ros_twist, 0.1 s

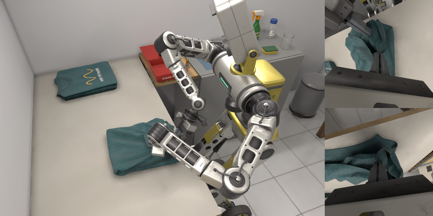R 348 58 847, 57 20 -79, -15 98 15, 3. L 423 121 901, -15 -42 -90, 36 82 -44, 3. Base. Camera 585 779 1748, -18 -71 -68, -97 25 -1

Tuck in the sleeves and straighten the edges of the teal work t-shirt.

right_twist: {linear: {x: -0.012, y: 0.022, z: 0.011}, angular: {x: 0.07, y: 0.02, z: 0.00}}
right_gripper: {position: 0.000}
left_twist: {linear: {x: -0.006, y: 0.010, z: -0.005}, angular: {x: -0.03, y: 0.01, z: 0.00}}
left_gripper: {position: 0.006}
cmd_vel: {linear: {x: 0.000, y: 0.000}, angular: {z: 0.00}}
